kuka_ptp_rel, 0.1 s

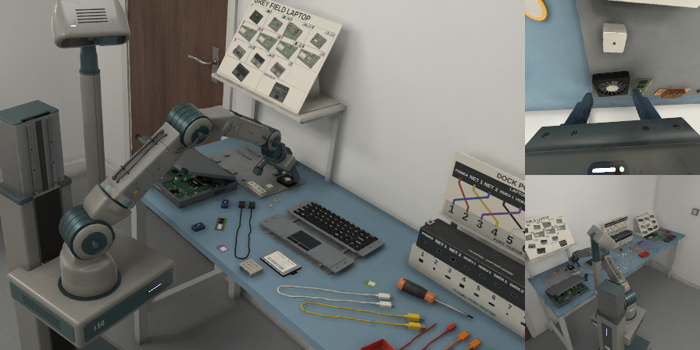R joints -70 45 14 74 -12 25 2, 202 738 37, 6 59 -80, -99 11 1, 66. Torso joints 355. Base. Camera 1124 -801 1013, -49 73 -48, 80 59 8

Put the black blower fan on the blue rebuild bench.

PTP_REL {A1 -0.07, A2 0.16, A3 -0.10, A4 0.21, A5 -0.05, A6 -0.38, A7 0.08}
